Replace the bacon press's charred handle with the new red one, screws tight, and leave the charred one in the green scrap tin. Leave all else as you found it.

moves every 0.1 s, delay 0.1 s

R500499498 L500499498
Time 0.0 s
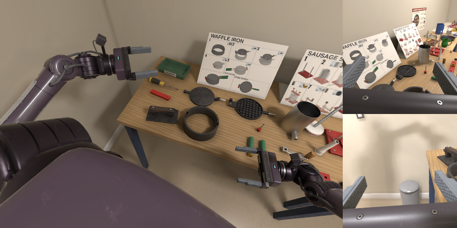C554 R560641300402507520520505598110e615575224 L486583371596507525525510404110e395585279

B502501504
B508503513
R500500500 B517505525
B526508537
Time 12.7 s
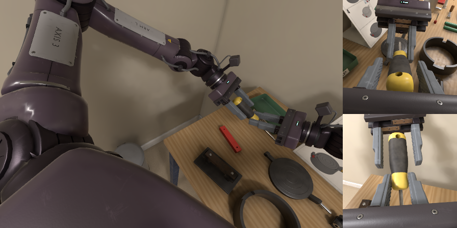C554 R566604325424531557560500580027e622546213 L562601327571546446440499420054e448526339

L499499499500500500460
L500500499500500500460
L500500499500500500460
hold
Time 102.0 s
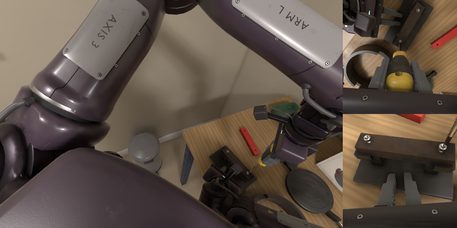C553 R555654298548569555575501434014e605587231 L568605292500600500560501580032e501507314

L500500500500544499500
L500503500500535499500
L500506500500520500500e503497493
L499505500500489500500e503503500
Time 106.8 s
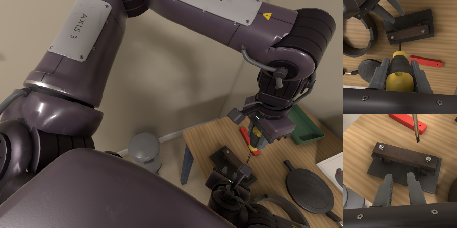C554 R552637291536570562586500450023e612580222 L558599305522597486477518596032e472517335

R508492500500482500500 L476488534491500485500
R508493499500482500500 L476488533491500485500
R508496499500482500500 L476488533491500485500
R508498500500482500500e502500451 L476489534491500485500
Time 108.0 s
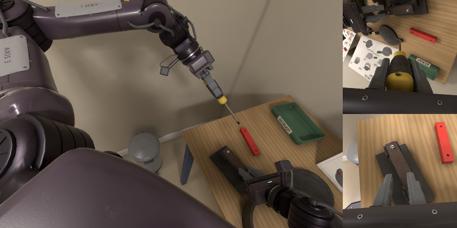C554 R563634292482572568596499527023e620564186 L536588337562569461495552585032e422537332

R507499498499482501500
R507500498499483501500
R506500498500487500500
R504500498500491500500
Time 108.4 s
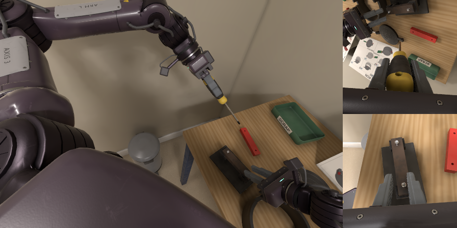C554 R566634291465572560586500551023e620561184 L536588337562568461495553585032e421537332

R502499499500495500500
R500499499
hold
hold
R499507501
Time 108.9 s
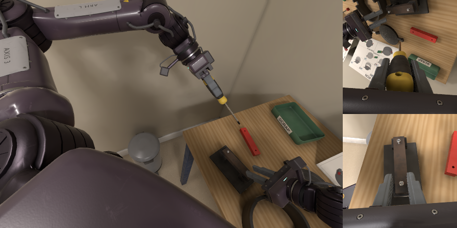C554 R567634291461572558583500556023e621560184 L536588336562568461495553585032e421537332

R498513503
R498514503
R499511501
R500506499
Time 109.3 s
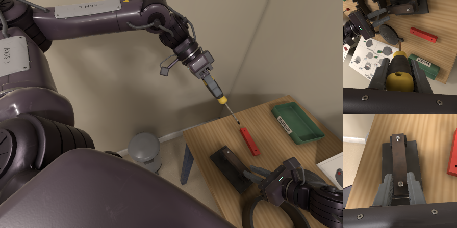C554 R567638292461572558583500556023e621562186 L536588337562568461495553585032e421537332

R500502498
hold
R500499498500501500478
R500499499
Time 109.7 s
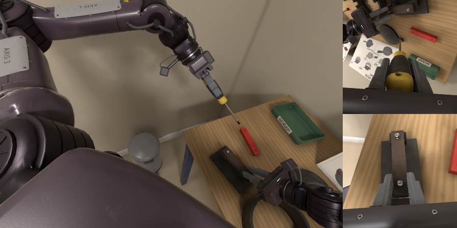C554 R567640292461572558583500556023e621563187 L536588336562568461495553585032e421537332

hold
hold
hold
hold
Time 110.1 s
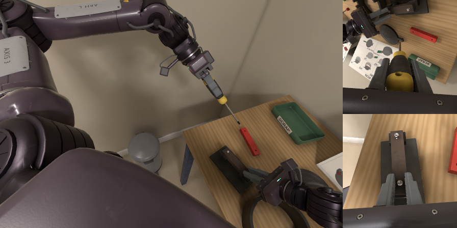C554 R567640292461572558583500555009e620563186 L536588337562568461495553585032e421537332

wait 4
R499499499
R499499500
hold
hold
R499493499
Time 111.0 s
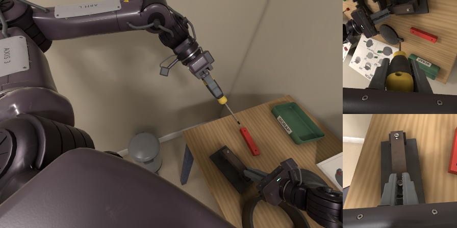C554 R567640292461572558583500555008e620563187 L536588337562568461495553585032e421537332

R499487499
R499486499
R500487500
R503484502500501500500
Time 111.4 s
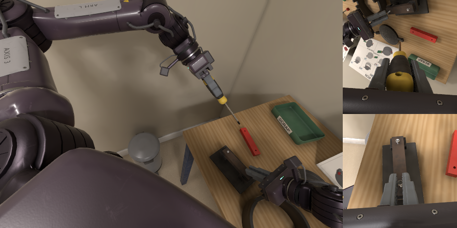C554 R567635293462572558583500555008e621561185 L536588337562568461495553585032e421537332

R509480506500504500500
R520483513500509500500
R530489521500514500500e502495510
R535499525500516500500
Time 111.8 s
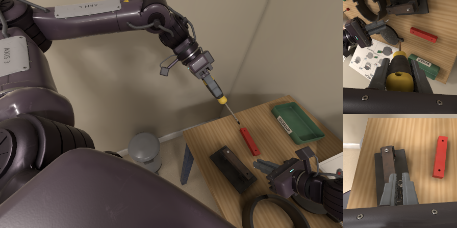C554 R573628297467572561588500547008e621560185 L536588337562568461495553585032e421537332

R535510525500516499500
R529523520500513499500
R521532514500510500500
R514530508501507500500
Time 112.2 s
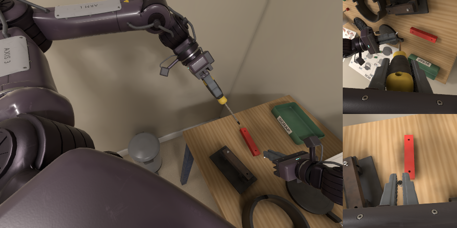C554 R587635307481572566596500527008e622561191 L536588336562568461495553585032e421537332

R508522504501504499500
R503511501500502499500
hold
hold
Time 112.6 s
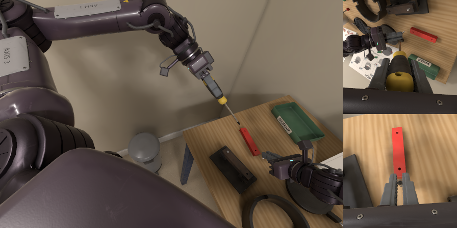C554 R590643310485572568598500521008e621566194 L536588336562568461495553585032e421537332

R496502509
R494504520
R494505523
R495504519
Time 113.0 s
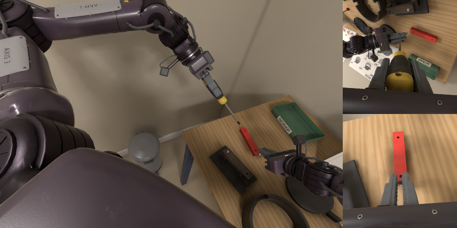C554 R589645315485572568598500521008e621568199 L536588337562568461495552585032e421537332

R497503510
R499502502
R500503498
R500504498
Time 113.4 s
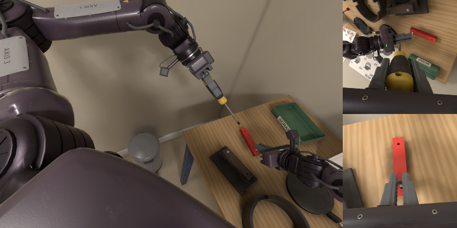C554 R588647319485572568598500521008e620570204 L536588336562568461495553585032e421537332

R500503499
hold
hold
hold
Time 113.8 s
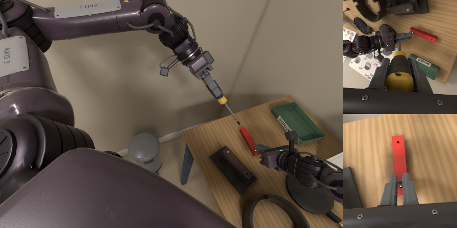C554 R588648319485572568598500521008e620570204 L536588336562568461495553585032e421537332

R499502499
R500506499
R500507499
R499506499500500500512
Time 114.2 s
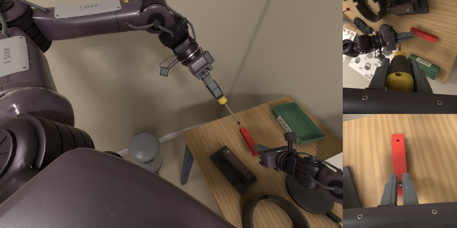C554 R588650320486572568598500521008e620571205 L536588336562568461495553585032e421537332

R499504498
hold
hold
hold
hold
